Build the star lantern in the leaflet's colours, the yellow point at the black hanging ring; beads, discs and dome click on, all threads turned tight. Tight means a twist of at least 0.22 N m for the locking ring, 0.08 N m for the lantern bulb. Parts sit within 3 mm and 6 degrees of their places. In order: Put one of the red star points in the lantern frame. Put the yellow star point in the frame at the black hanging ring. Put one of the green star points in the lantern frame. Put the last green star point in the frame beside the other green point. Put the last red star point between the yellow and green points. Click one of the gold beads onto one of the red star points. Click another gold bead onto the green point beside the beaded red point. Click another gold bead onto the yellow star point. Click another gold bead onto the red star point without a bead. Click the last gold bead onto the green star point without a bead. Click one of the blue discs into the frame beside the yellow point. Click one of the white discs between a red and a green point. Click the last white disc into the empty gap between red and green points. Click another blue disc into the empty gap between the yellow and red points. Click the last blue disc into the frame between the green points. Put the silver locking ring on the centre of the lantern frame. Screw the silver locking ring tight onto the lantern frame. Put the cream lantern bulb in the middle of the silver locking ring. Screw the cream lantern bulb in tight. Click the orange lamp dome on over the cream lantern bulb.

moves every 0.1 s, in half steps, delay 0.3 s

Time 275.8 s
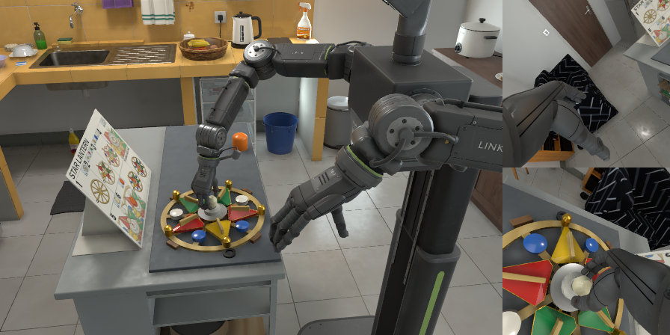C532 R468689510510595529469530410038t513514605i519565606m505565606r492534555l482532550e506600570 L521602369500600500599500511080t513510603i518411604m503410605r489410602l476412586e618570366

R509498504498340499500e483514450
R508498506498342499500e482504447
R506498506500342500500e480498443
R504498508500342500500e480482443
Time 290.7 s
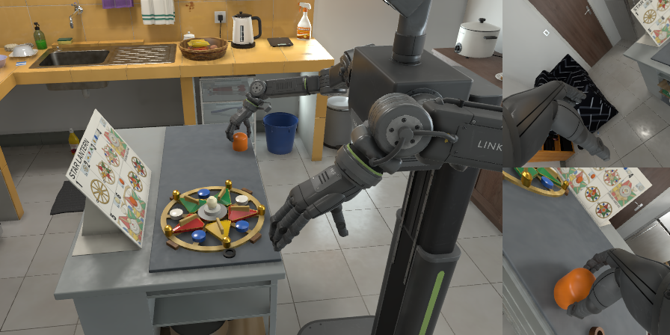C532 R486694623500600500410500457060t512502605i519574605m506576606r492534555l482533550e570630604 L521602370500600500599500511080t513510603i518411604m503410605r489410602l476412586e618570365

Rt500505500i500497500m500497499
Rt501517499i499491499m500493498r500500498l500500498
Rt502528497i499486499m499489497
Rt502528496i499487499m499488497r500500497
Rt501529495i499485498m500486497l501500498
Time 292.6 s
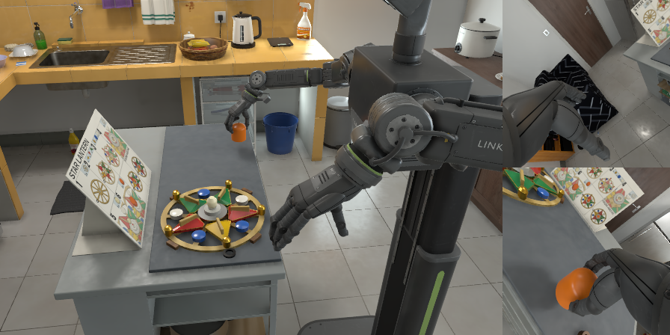C532 R484681620500600500410500457051t512507605i520569605m505570605r492534548l482534543e572623607 L521602370500600500599500511080t513510603i518411604m503410605r489410602l476412586e618570365

R438432347e439420512
R446446342e437458501
R456458339
R462468333
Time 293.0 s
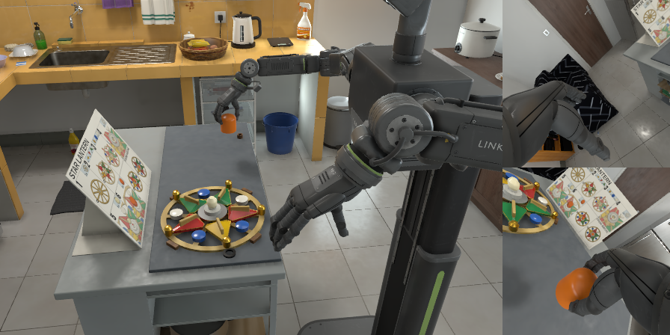C532 R475665603500600501410500457051t512507605i520569605m505570605r491535547l482535543e568613610 L521602370500600500599500511080t513510603i518411604m503410605r489410602l476412586e618570365

R466476326
R474484322
R481490322
R492500320
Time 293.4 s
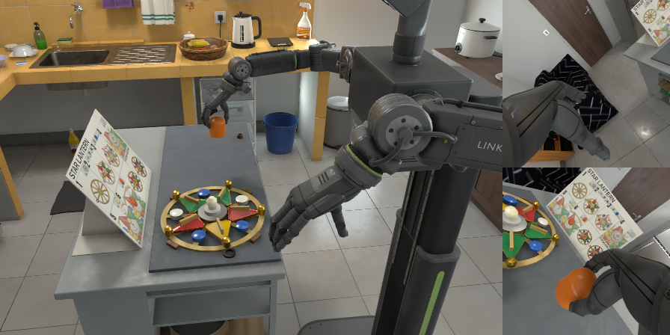C532 R467658578501600501410501457051t512507605i520569605m505570605r491535547l482535543e559611609 L521602370500600500599500511080t513510603i518411604m503410605r489410602l476412586e617570365

R501508321e423562428
R512520323e424542430
R518532327e426526434
R523552338e436530434
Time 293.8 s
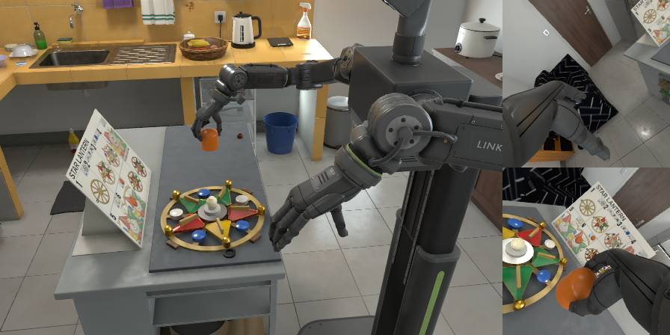C532 R463657551501600500410501457051t512507605i520569605m505570605r491535547l482535543e547626600 L521602370500600500599500511080t513510603i518411604m503410605r489410602l476412586e618570365

R525574353e452544427
R523600393
R517616434
R510608471
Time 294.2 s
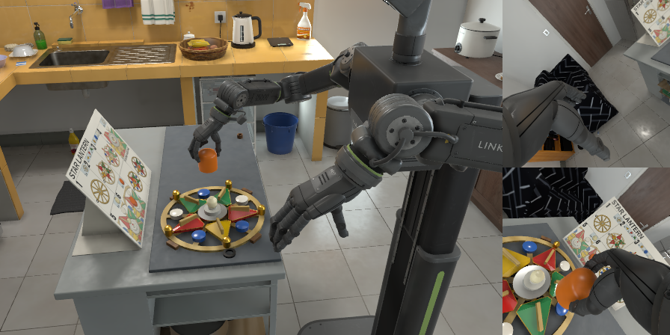C532 R465661524500600501410500457051t512507605i520569605m505570605r491535547l482535543e535632590 L521602369500600500599500511080t513510603i518411604m503410605r489410602l476412586e618570365

R507588493
R504558501
hold
hold
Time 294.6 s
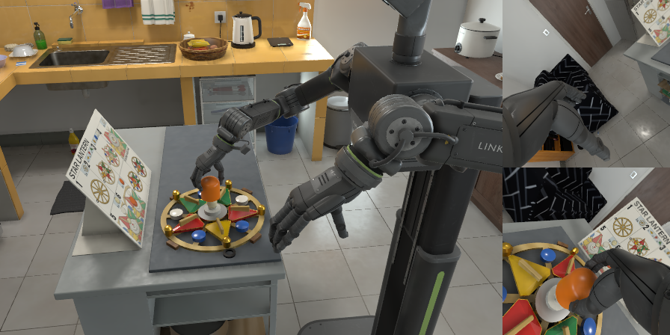C532 R467677510500600500410500457051t512507605i520569605m505570605r491535547l482535543e533640581 L521602369500600500599500511080t513510603i518411604m503410605r489410602l476412586e618570365

hold
Rt503529495i498485498m500486497r500501500
hold
hold
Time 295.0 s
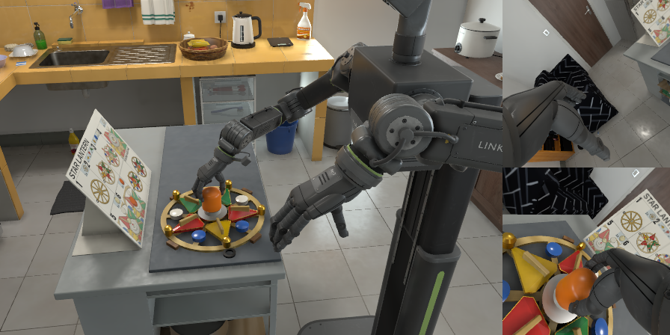C532 R468684510500600500410500457052t512506604i521569605m505570605r491535547l482535543e535642580 L521602369500600500599500511080t513510603i518411604m503410605r489410602l476412586e618570365

hold
R502498504
hold
R502498504
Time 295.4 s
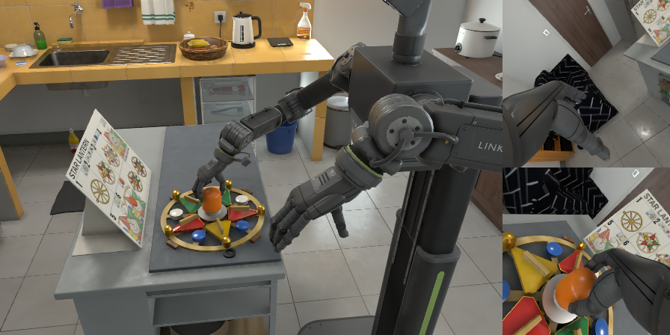C532 R468684510500600500410500457052t513505604i520569605m505570605r491536547l482535543e535642580 L521602369500600500599500511080t513510603i518411604m503410605r489410602l476412586e618570365

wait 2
R502502504
R502504504
R502506504
R503506502
R503506502
R502508501
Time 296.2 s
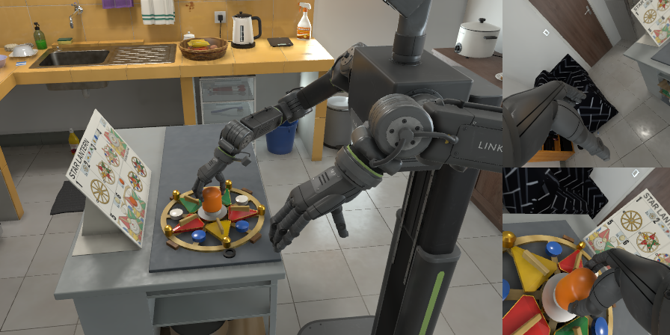C532 R468684510500600500410500457052t513505604i520569605m505570605r491536547l482535543e535642580 L521602369500600500599500511080t513510603i518411604m503410605r489410602l476412586e618570365

R502508501
R502510501
hold
hold
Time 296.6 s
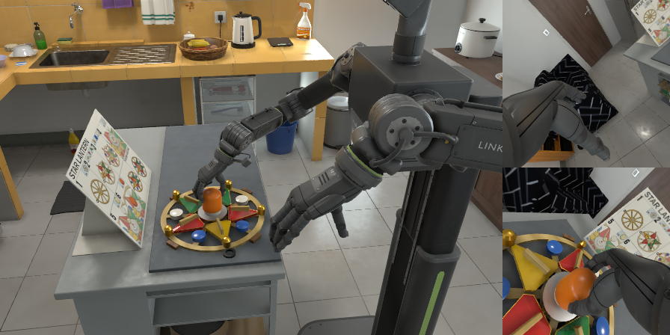C532 R468685511500600500410500457052t513505604i520569605m505570605r491536547l482535543e536642580 L521602369500600500599500511080t513510603i518411604m503410605r489410602l476412586e618570365

hold
hold
R502504501t502534493i498483497m500484497
R502510501t503544488i498477496m500479495
